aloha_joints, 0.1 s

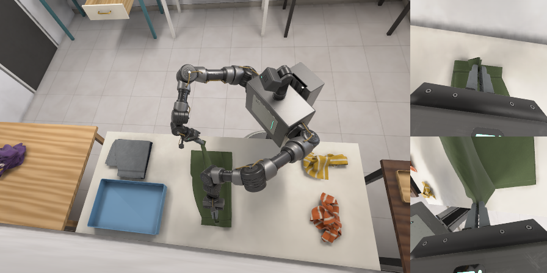R joints 117 20 -126 89 -45 57 -60, 507 -112 970, -41 38 -83, 64 -53 -56, 4. L joints 112 8 -135 79 -76 -2 25, 665 298 919, 32 53 -78, 77 -63 -11, 7. Torso joints 650. Base. Camera 643 477 2270, -12 -42 -90, -85 51 -12
[1.951, 0.145, -2.351, 1.383, -1.332, -0.040, 0.428, 0.06, 2.043, 0.347, -2.199, 1.546, -0.783, 0.990, -1.049, 0.04, 0.650, 0.000, 0.000, 0.000]

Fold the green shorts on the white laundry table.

[1.991, 0.204, -2.337, 1.485, -1.338, -0.071, 0.467, 0.05, 2.081, 0.352, -2.125, 1.620, -0.799, 0.967, -0.959, 0.02, 0.650, 0.000, 0.000, 0.000]
